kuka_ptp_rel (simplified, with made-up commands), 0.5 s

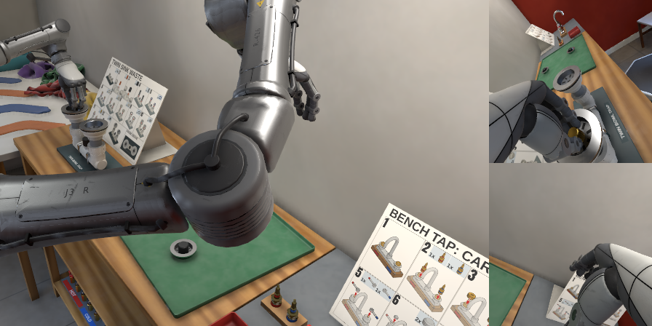R joints 89 54 -48 89 -111 94 -131, 667 -140 489, 0 0 -100, 100 0 0, 104, tips 9 -10 133, 25 112 135, 7 113 135, -11 113 131. L joints 7 79 7 58 111 -100 -92, 404 748 191, 0 -1 -100, -39 92 -1, 12, tips 16 -36 135, 26 -64 136, 6 -64 136, -11 -47 60. Torso joints 846. Base. Camera 239 -785 843, 42 75 -51, 88 -46 5

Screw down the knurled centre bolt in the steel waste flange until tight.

R: PTP_REL {A1 -0.02, A2 0.19, A3 0.09, A4 0.32, A5 0.09, A6 0.07, A7 0.14}
L: PTP_REL {A1 -20.81, A2 1.56, A3 12.48, A4 15.47, A5 2.39, A6 21.60, A7 25.91}
L: GRIP(22.4)
L: SET_thumb({thumb_x -1.4, thumb_y 6.4, thumb_z -0.7})
L: SET_index({index_x -0.6, index_y -7.9, index_z -0.7})
L: SET_middle({middle_x 0.0, middle_y -5.6, middle_z 0.2})
L: SET_ring({ring_x 0.0, ring_y 1.1, ring_z 3.0})
